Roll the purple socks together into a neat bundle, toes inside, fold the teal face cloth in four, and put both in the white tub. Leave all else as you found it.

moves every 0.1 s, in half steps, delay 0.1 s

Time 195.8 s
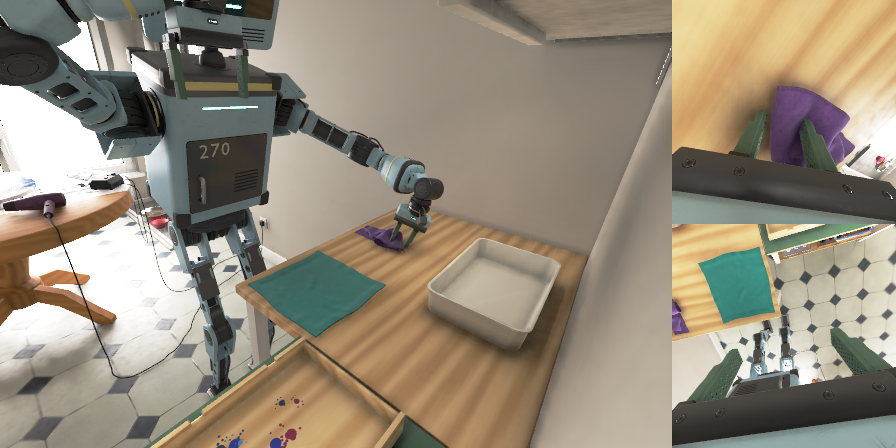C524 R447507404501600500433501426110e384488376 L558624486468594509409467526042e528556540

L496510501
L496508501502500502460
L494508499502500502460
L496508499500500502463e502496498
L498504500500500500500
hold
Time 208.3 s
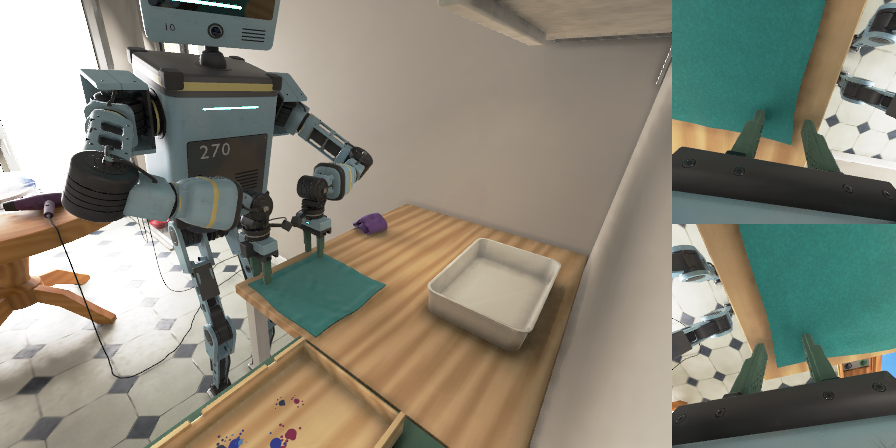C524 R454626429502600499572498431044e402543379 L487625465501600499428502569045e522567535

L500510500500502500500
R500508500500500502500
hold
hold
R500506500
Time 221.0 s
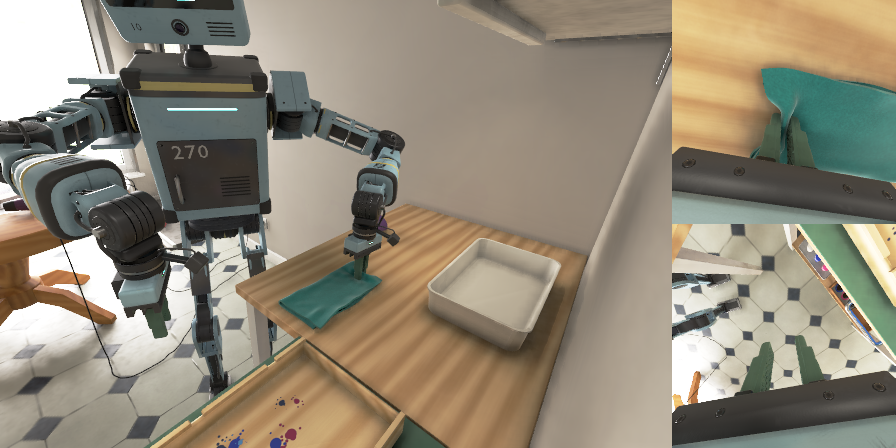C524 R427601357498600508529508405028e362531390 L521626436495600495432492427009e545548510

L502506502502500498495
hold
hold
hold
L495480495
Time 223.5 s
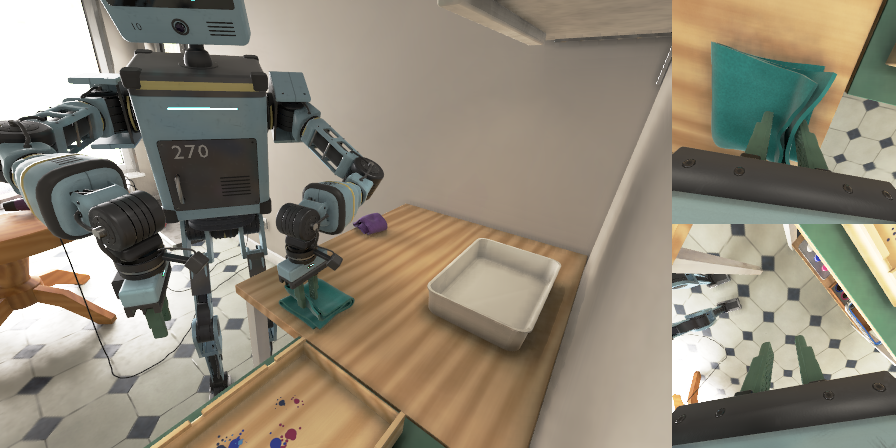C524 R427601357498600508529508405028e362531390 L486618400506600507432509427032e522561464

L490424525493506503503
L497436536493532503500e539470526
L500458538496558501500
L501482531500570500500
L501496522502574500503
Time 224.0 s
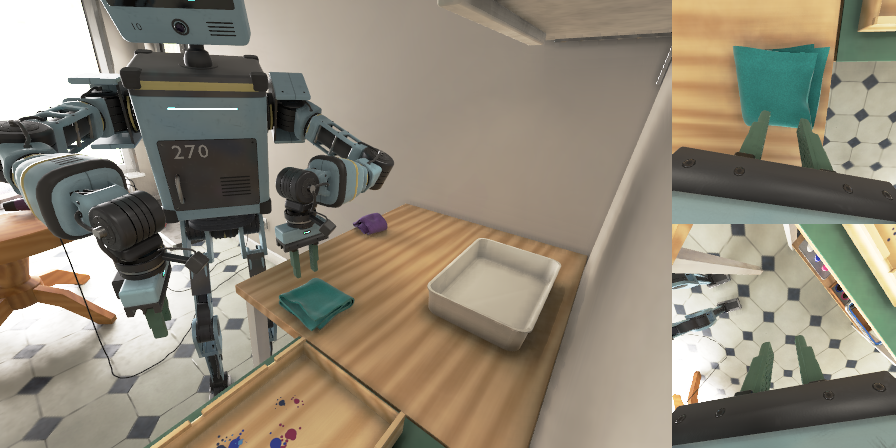C524 R427601357498600508529508405028e362531390 L485603408506600500414505450035e529554468

L499502518504576501500
L499502518502578500500
L499502518502578498500
L501502520502578498503
L501502518502576498500
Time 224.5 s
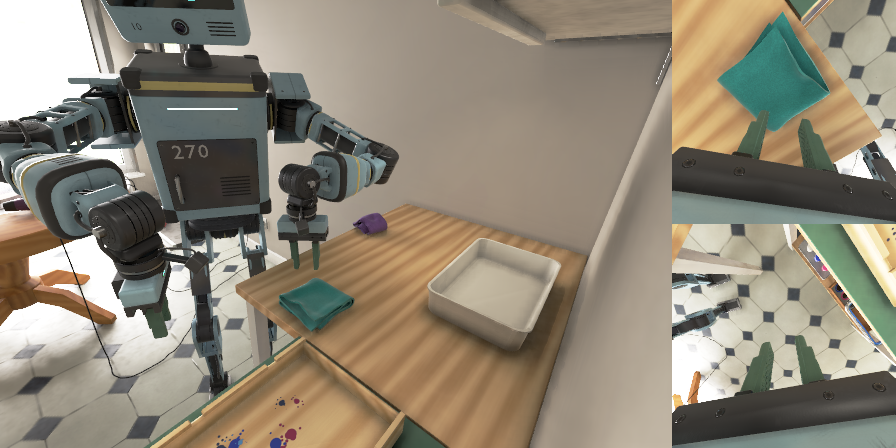C524 R427601357498600508529508405028e362531390 L485603413505600498402506520041e533551473

L499502518502572498500e515482510
L500502514500562498500
L500500510500546498500
L501500506500524498500
hold
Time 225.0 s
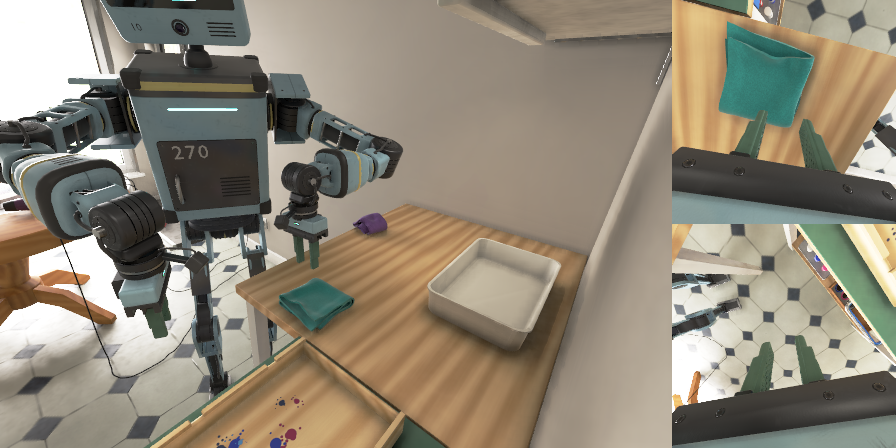C524 R427601357498600508529508405028e362531390 L485603417505600495427507568041e537548476

hold
hold
L491522495498498498500
L481546489497498495500
L476562486495498495500
L474568484495496495500
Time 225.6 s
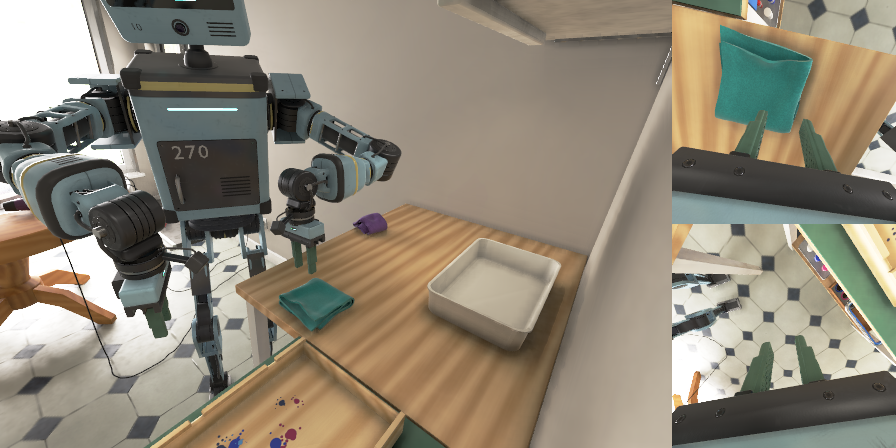C524 R427601357498600508529508405028e362531390 L484608416507600494428509568041e535551474

L480562487497498495500
L489552490496498497500
L499540494
L500532498
L502518498
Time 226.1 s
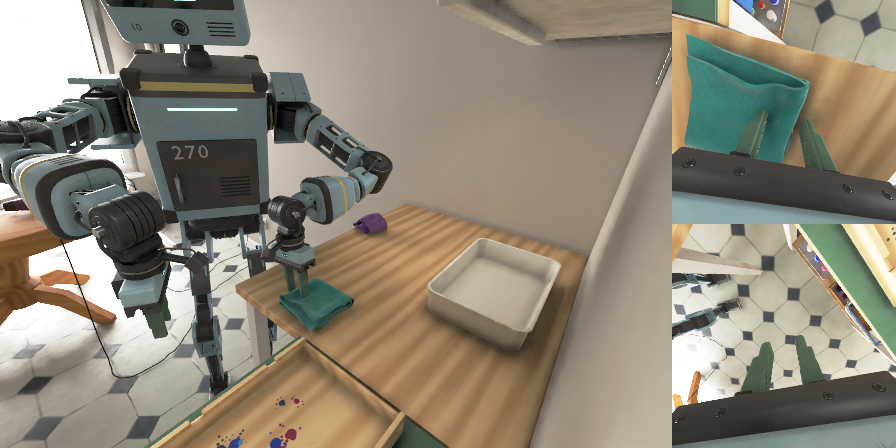C524 R427601357498600508529508405028e362531390 L479624412510599491426514566041e529559472

L502508500500500500460
L500506500
L498506500
hold
hold
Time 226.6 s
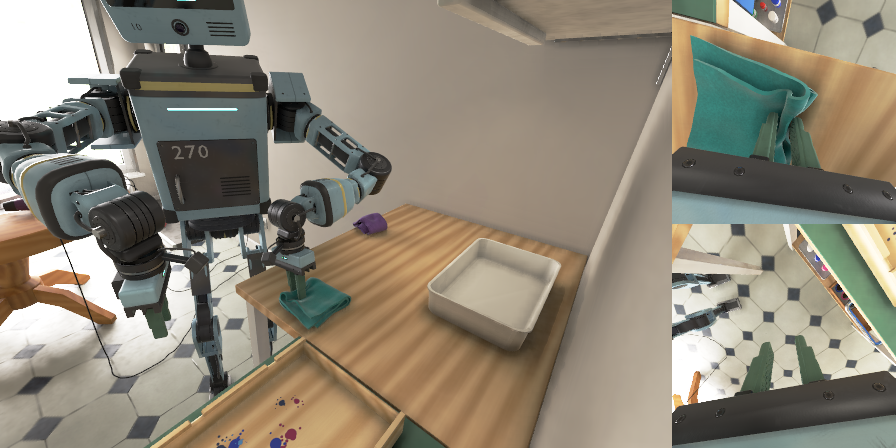C524 R427601357498600508529508405028e362531390 L479625412510599490426514566012e529559471

hold
hold
hold
L509484495
L514454490504500501500
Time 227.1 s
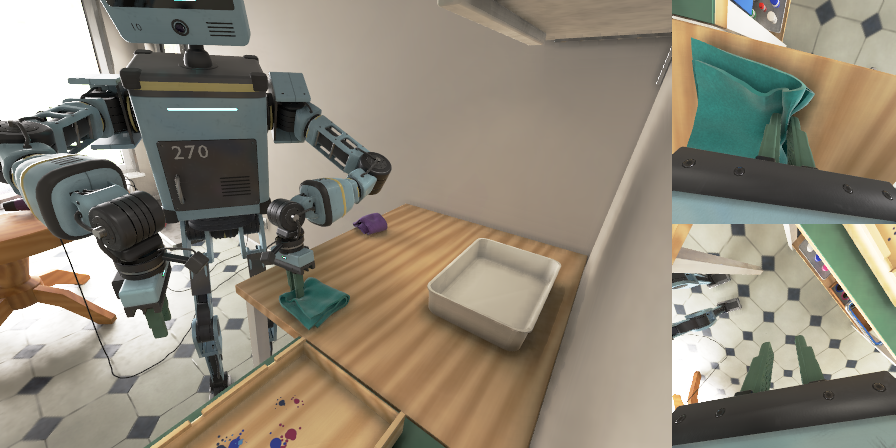C524 R427601357498600508529508405028e362532390 L479624412510599490426514566009e529558471

L516428486504500503500e515460492
L517412484501500504500e518452491
L518408485502500502500e515454492
L518410487504500503500
L518408485504500503500
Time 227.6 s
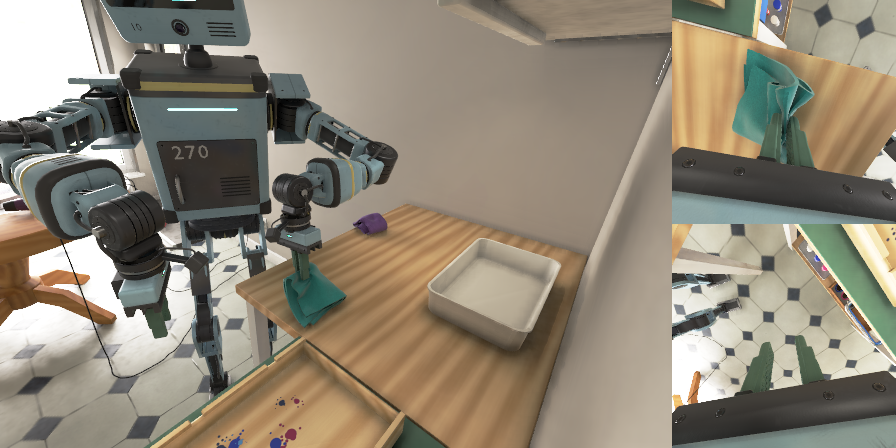C524 R427601357498600508529508405028e362531390 L483606409508599492426511567008e533550470

L524412487504498503500
L543420494502490502500
L564432506500484500500
L584458519496476499500
L599480527494470497500
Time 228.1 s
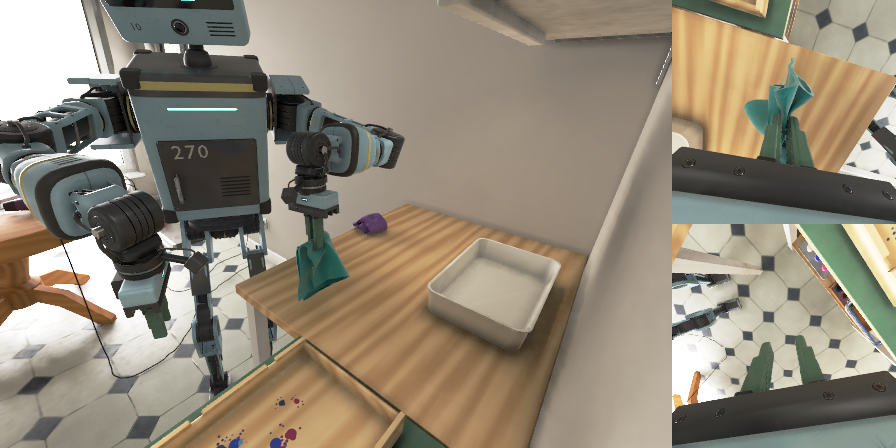C524 R427601356498600508529508405028e362531390 L493583407506600495422508562008e537539471

L606494532492466497500e537480578
L606496534492466497500
L606496534492466497500
L606498534492466497500
L606498534490464497500
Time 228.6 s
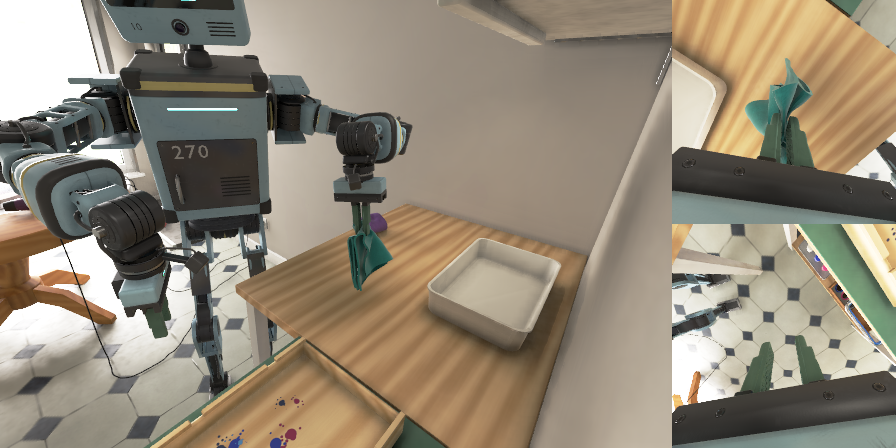C524 R427601357498600508529508405028e362531390 L524580416511599490406514533008e547534495

L606498534490464499500
L606496534490466499500
L606496534490468499500
L606496534490468499500
L606498534490466499500
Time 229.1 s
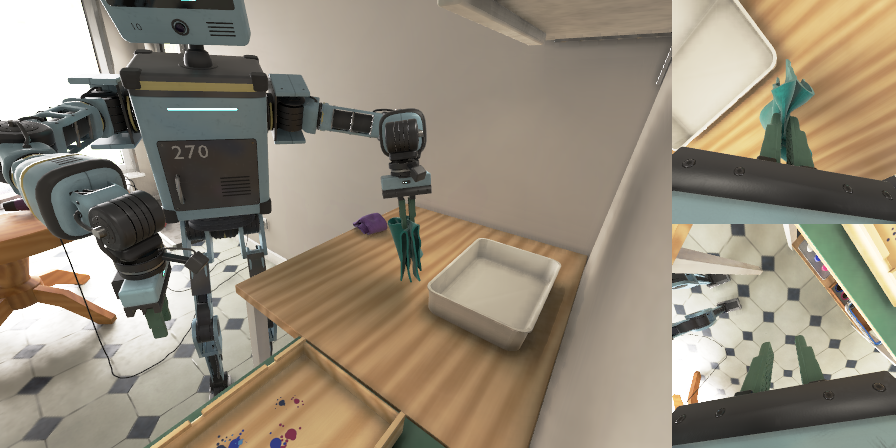C524 R427601357498600508529508405028e362531390 L550579423515598486401516503008e549530509

L606496534490466499500
L606496534490466499500
L606496534488466500500
L606496534488466500500
L606498534488468500500
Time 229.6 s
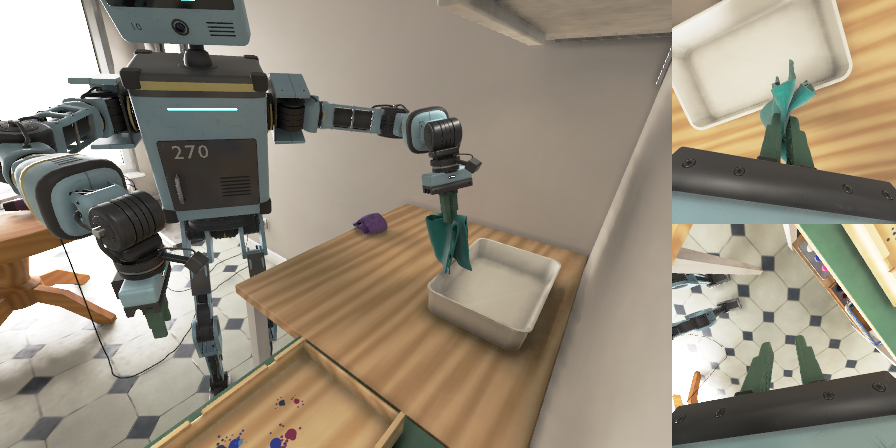C524 R427601357498600508529508405028e362531390 L582578433520596482406513468008e549527518

L606498534488468500500e500492500
L604496534488468500500
L606494534488466500500
L606500532488466500500
L603504530486468500500
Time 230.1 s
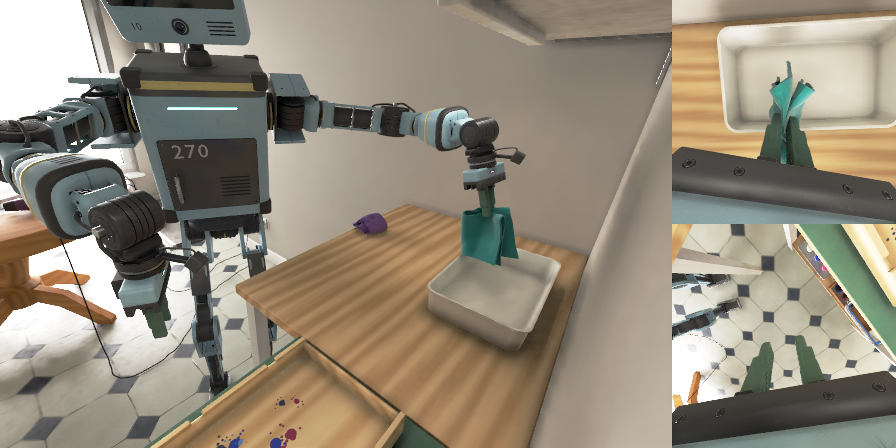C524 R427601357498600508529508405028e362531390 L609578441524595478418508443008e549527516

L587526527490472499500
L568552520495478495500
L537572508501486494500
L512582498505494493500
L492582487507498493500
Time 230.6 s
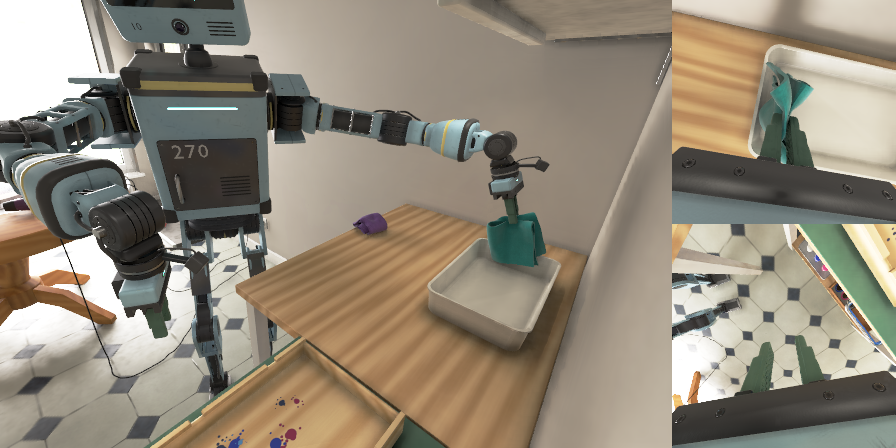C524 R427601357498600508529508405028e362531390 L629588447530593478433504426008e548532503

L481574477507498493500
L471562463507498493500
L464552456505498495500
L461548452505498495500e495514479
L463546452505498495500e492514473
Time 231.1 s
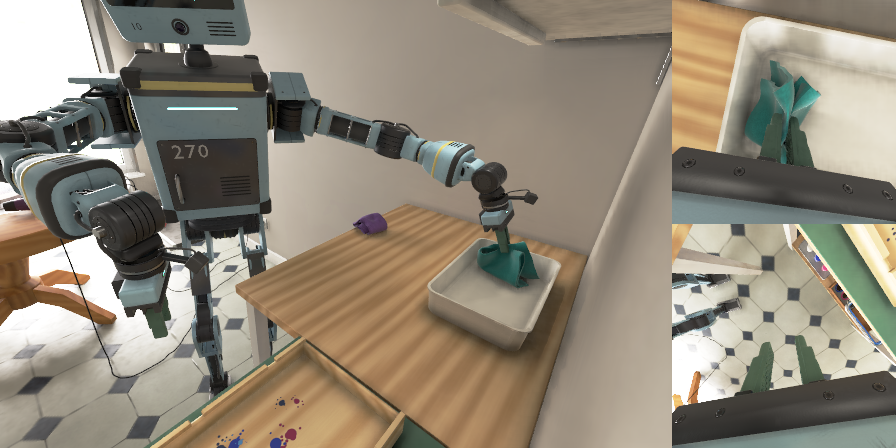C524 R427601357498600508529508405028e362531390 L622608439536592484435513425008e546541497

L464542454505498497500e490518470
L468540459505500497500
L471536461505500495500
L473530464
L476528468505498497500
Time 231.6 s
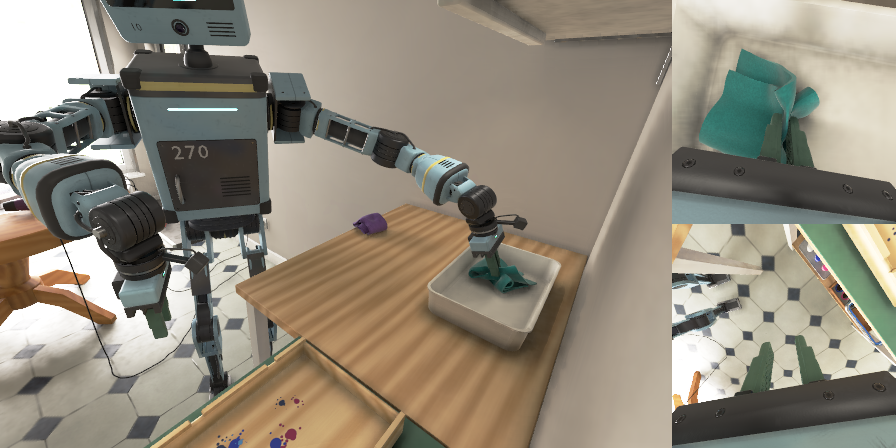C524 R427601357498600508529508405028e362531390 L614618428540591488436518425008e544545491

L480524471504498499516
L487512480502500498500
L495500493500500500520
L502476502
L500452500
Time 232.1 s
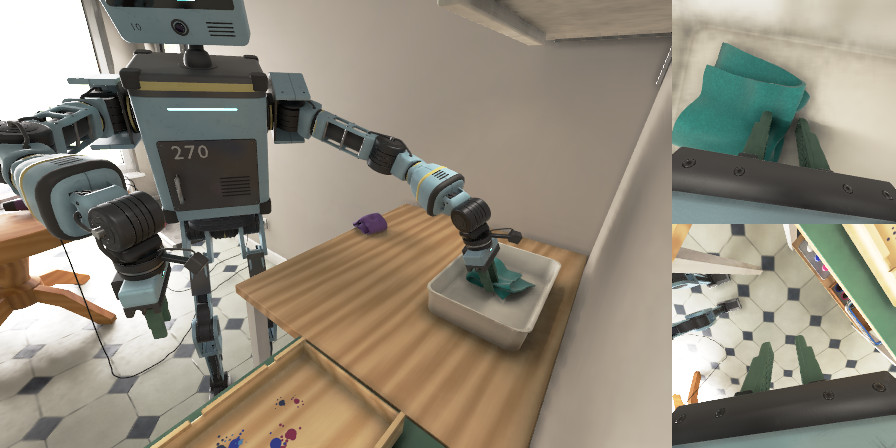C524 R427601356498600508529508405028e362531390 L610622422541591490437521425034e541548485

L497426495
L495410495
L497414495
L498434498
L498464498500500500500
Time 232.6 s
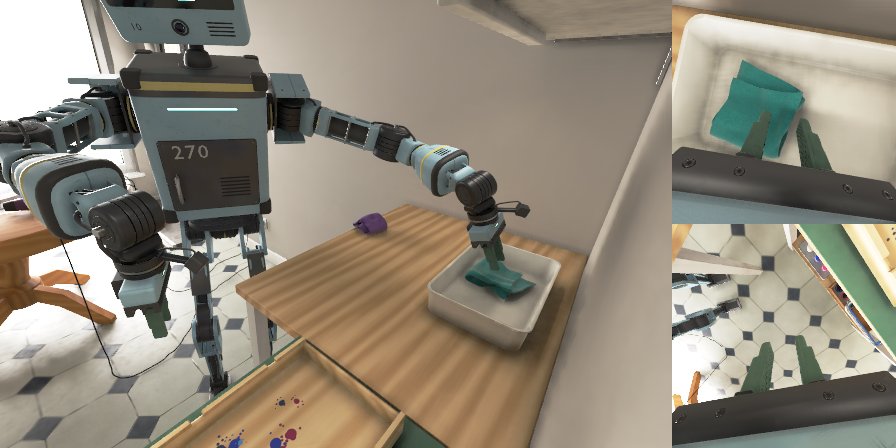C524 R427601357498600508529508405028e362531390 L609603422541591490437520425034e545540492

L500488500
hold
hold
L483500522506512501505
L463500545512524504513
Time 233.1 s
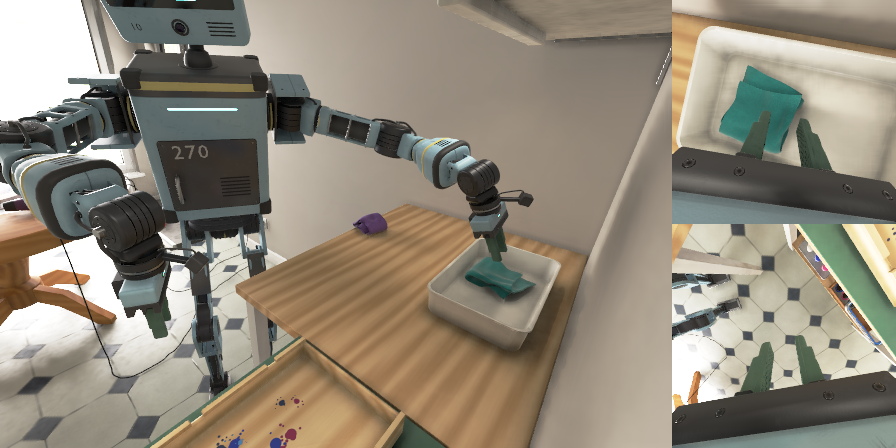C524 R427601356498600508529508405028e362531390 L607598423540591490434521428038e546537495

L449500569515532506500e515472589
L439500582519540507507
L434498589521544507500
L432502589521544509507
L434500587519544511500
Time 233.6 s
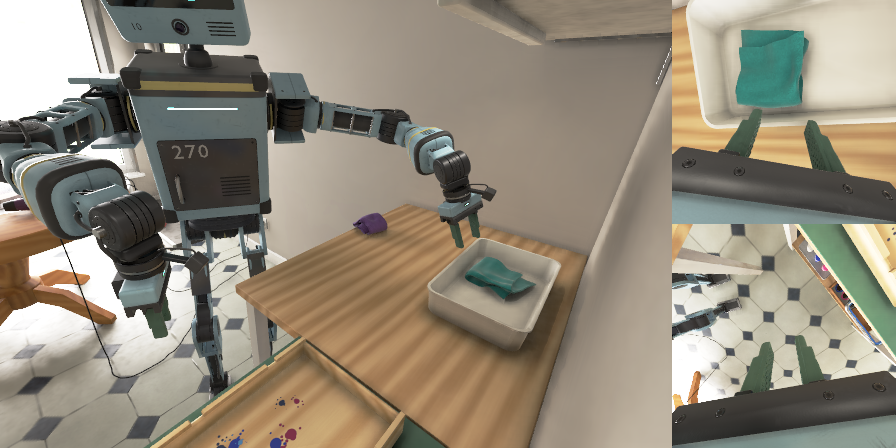C524 R427601357498600508529508405028e362531390 L594598442534594492414527456060e549531516

L434500589517546511508
L432500589517546511500
L432500589517546511508
L432500587515546510500
L432500587515546510507e470456568
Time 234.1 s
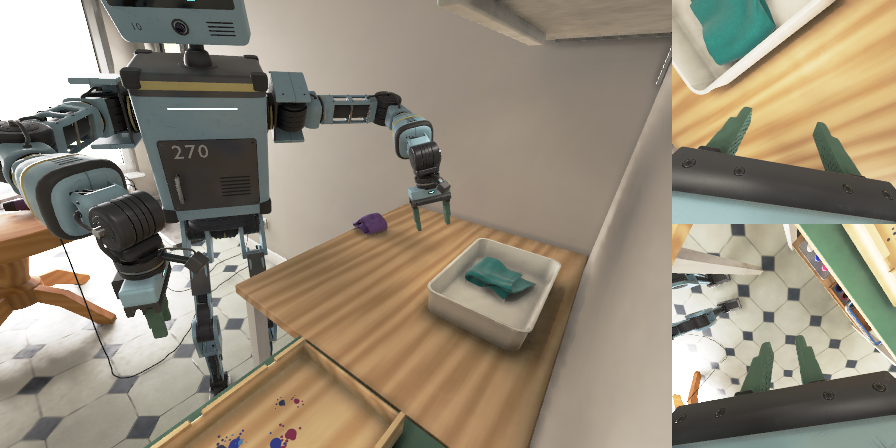C524 R427601357498600508529508405028e362531390 L576598466523597494403523500077e545519538

L434500587513546510500
L434498587512546512507
L432500589512546512500
L432500587508548511508
L434500587508548511500e448452553
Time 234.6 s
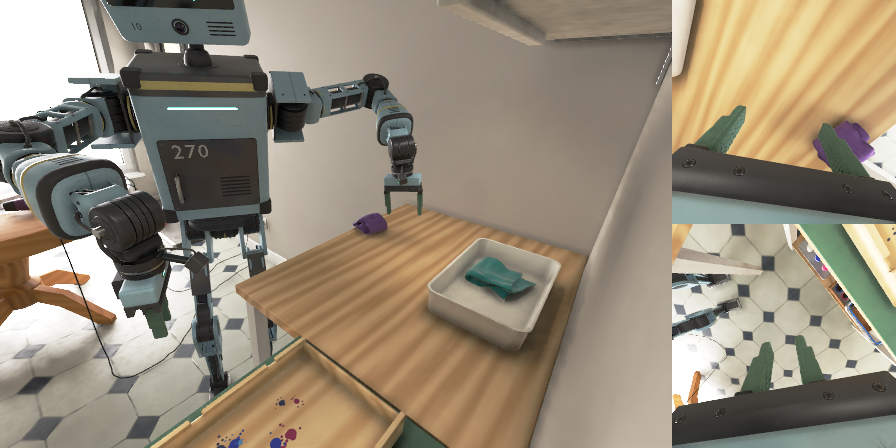C524 R427601357498600508529508405028e362531390 L557598492512599497413512547099e533502558

L434498587508546511507e446456549
L435498585506546511500e443456544
L437498584506544511504e444454538
L447500569504538511500e452464525
L462500551503528509500e463472519
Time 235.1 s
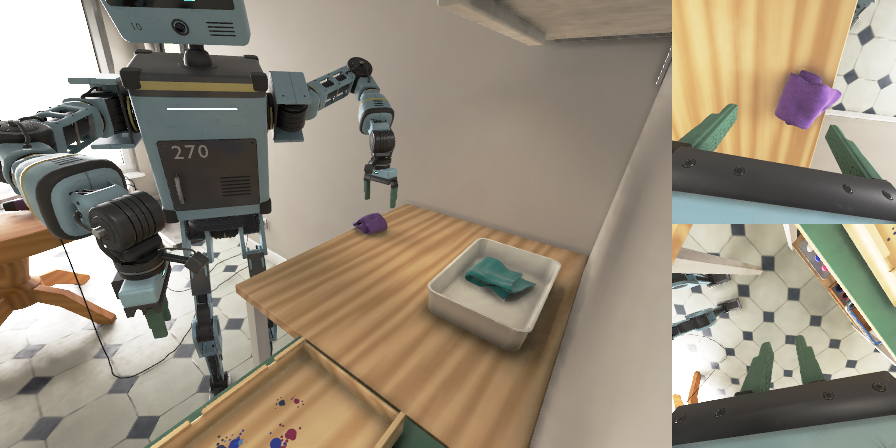C524 R427601357498600508529508405028e362531390 L542597513503600499436502577110e521492568

L480500527501514504500
hold
hold
hold
L499530504500502500500
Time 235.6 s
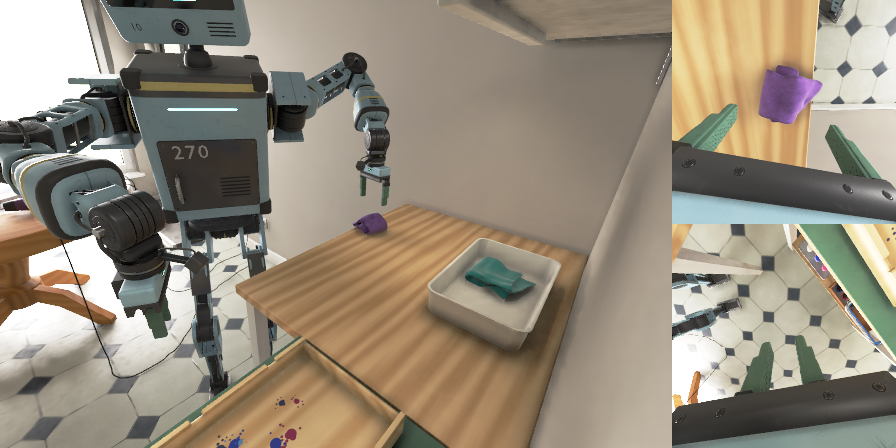C524 R427601357498600508529508405028e362531390 L538597518500600500444500583110e516489570

L499560510500504500500
L500578512500506500500
L500580510e541546482
L499574506500502500500e539548484
L500564502e533542481
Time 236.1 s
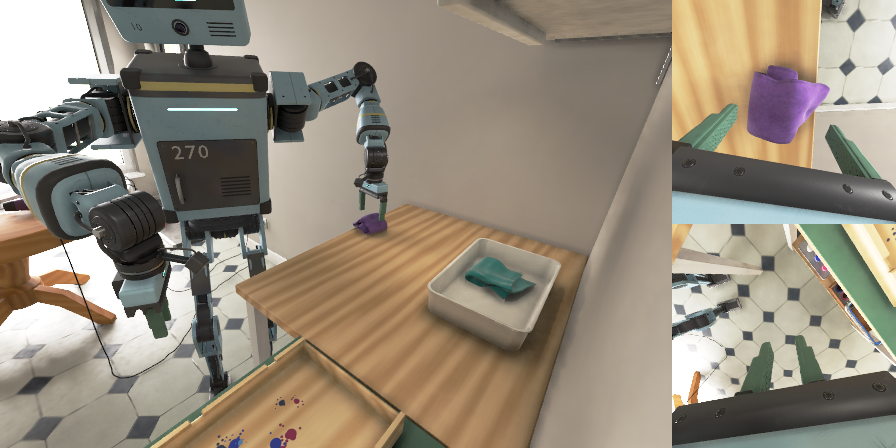C524 R427601357498600508529508405028e362531390 L538615520500600500446500584110e524496566

L500556502e529536480
L500548500500500500460e525532482
L500526500500500500460
L500508502500500500460
L500498500500500500460
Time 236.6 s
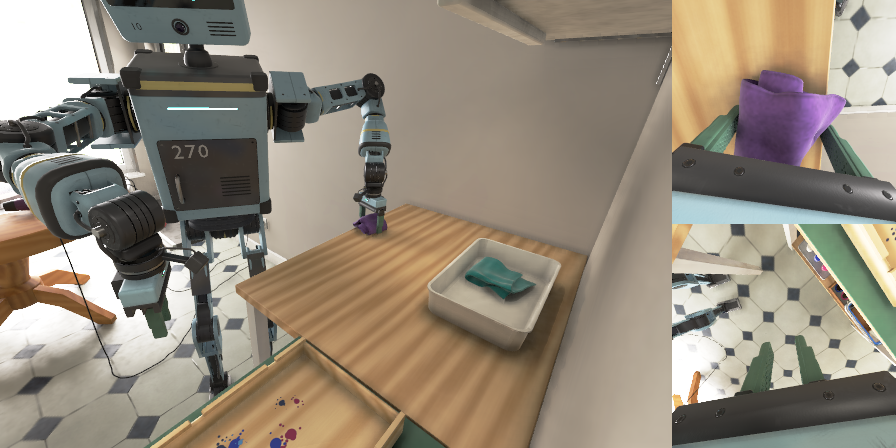C524 R427601357498600508529508405028e362531390 L538626521500600500447500585081e531505562

L500498500500500500490
L500500500500500500490
L500500500500500500490
L500500500500500500490
L500500500500500500490
